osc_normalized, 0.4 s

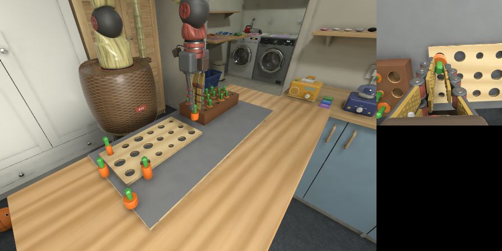R 549 38 149, 1 -1 -100, 5 -100 1, 14. Camera 933 -354 419, -61 57 -55, 69 72 -2

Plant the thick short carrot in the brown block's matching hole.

[-0.230, 0.499, 0.056, 0.000, 0.000, 0.000, 1.00]
